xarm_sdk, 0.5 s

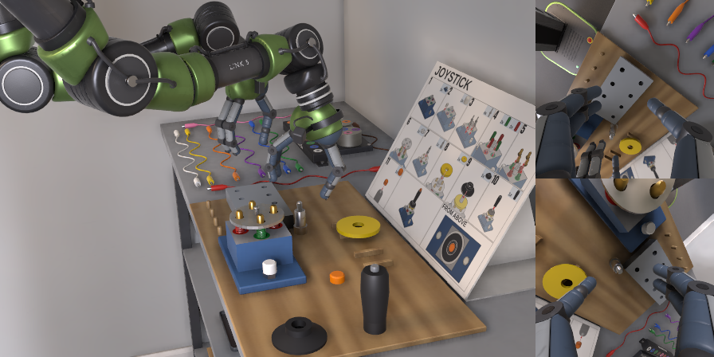R 582 43 111, -24 16 -96, -79 55 29, 78, tips 0 -49 145, 12 47 147, -12 47 147. L 523 202 141, -6 -3 -100, 86 50 -7, 63, tips 0 41 145, 12 -39 147, -12 -40 147. Base. Camera 272 -1111 601, 20 91 -37, 97 -23 -6
right.set_servo_cartesian([582.1, 43.5, 110.8, 163.0, -0.5, -124.7])
right.set_gripper_position(529)
right.move_thumb(0.0, -48.7, 145.3)
right.move_index(11.5, 46.6, 146.6)
right.move_middle(-11.5, 47.2, 146.6)
left.set_servo_cartesian([523.0, 201.9, 141.4, -176.0, 0.0, 120.0])
left.set_gripper_position(426)
left.move_thumb(0.0, 40.6, 145.3)
left.move_index(11.5, -39.5, 146.7)
left.move_middle(-11.5, -40.0, 146.6)
base.move(0.0, 0.0, 0.0)

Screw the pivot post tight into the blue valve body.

right.set_servo_cartesian([584.6, 44.0, 110.4, 162.6, -0.1, -125.3])
right.set_gripper_position(532)
right.move_index(11.5, 47.0, 146.6)
right.move_middle(-11.5, 48.1, 146.6)
left.set_servo_cartesian([523.1, 202.0, 141.4, -176.0, -0.1, 120.0])
left.set_gripper_position(429)
left.move_index(11.5, -38.9, 146.4)
left.move_middle(-11.5, -39.5, 146.3)
base.move(0.2, 0.0, 0.0)
